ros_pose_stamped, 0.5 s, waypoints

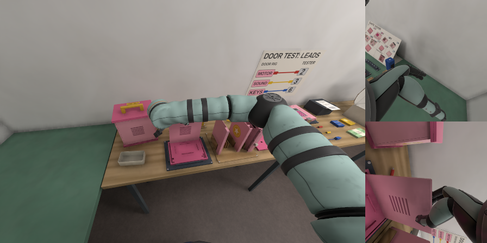R 580 -111 162, 7 -67 -74, 100 6 4, 22, tips 12 22 104, 20 57 106, 5 57 105. L 363 441 410, 73 47 -50, 66 -67 33, 81, tips 13 10 103, 18 -89 104, 3 -89 105. Base. Head -10 32. Camera 172 -14 529, 73 -15 -66, -17 -98 3
right_pose: {position: {x: 0.5800, y: -0.1108, z: 0.1615}, orientation: {x: 0.643, y: 0.675, z: -0.233, w: 0.276}}
right_gripper: {position: 0.0225}
right_thumb: {thumb_x: 0.0122, thumb_y: 0.0217, thumb_z: 0.1045}
right_index: {index_x: 0.0202, index_y: 0.0566, index_z: 0.1058}
right_middle: {middle_x: 0.0053, middle_y: 0.0569, middle_z: 0.1054}
left_pose: {position: {x: 0.3632, y: 0.4413, z: 0.4100}, orientation: {x: -0.767, y: -0.404, z: -0.496, w: 0.044}}
left_gripper: {position: 0.0806}
left_thumb: {thumb_x: 0.0127, thumb_y: 0.0103, thumb_z: 0.1033}
left_index: {index_x: 0.0178, index_y: -0.0890, index_z: 0.1043}
left_middle: {middle_x: 0.0034, middle_y: -0.0895, middle_z: 0.1053}
base: {forward: 0.0000, left: 0.0000, turn_left: 0.000}
head: {pan: -0.174, tilt: 0.557}

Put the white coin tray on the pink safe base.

right_pose: {position: {x: 0.5756, y: -0.0979, z: 0.2550}, orientation: {x: 0.654, y: 0.680, z: -0.210, w: 0.255}}
right_gripper: {position: 0.0229}
right_thumb: {thumb_x: 0.0123, thumb_y: 0.0216, thumb_z: 0.1045}
right_index: {index_x: 0.0202, index_y: 0.0575, index_z: 0.1058}
right_middle: {middle_x: 0.0053, middle_y: 0.0578, middle_z: 0.1053}
left_pose: {position: {x: 0.3631, y: 0.4413, z: 0.4101}, orientation: {x: -0.767, y: -0.404, z: -0.496, w: 0.044}}
base: {forward: 0.0000, left: 0.0002, turn_left: 0.000}
